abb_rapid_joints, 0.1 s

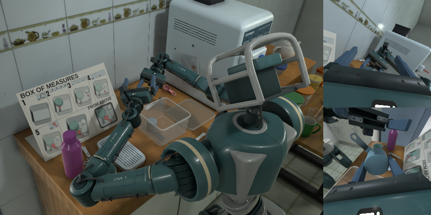R joints 77 1 -42 31 -67 104 -96, 544 30 217, -47 81 -36, 81 55 19, 59. L joints 54 48 -56 121 -10 -22 -86, 532 62 307, 73 -65 21, -68 -67 29, 108. Torso joints 330. Base. Camera -353 658 956, 62 -51 -59, -59 -80 6
T_ROB_R: MoveAbsJ [77.4,1.4,-42.0,30.7,-67.2,103.9,-95.6], vmax, fine, tool0;
T_ROB_R: g_MoveTo 58.7;
T_ROB_L: MoveAbsJ [54.2,47.9,-56.3,121.3,-10.2,-22.1,-85.6], vmax, fine, tool0;
T_ROB_L: g_MoveTo 108.2;
Set_torso [329.6];
Set_base [0.0,0.0,0.0];

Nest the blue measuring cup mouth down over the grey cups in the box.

T_ROB_R: MoveAbsJ [80.9,0.9,-46.0,28.8,-71.5,105.7,-98.9], vmax, fine, tool0;
T_ROB_R: g_MoveTo 51.3;
T_ROB_L: MoveAbsJ [58.0,48.1,-59.5,121.3,-1.9,-27.3,-83.6], vmax, fine, tool0;
Set_base [0.0,-0.1,0.0];
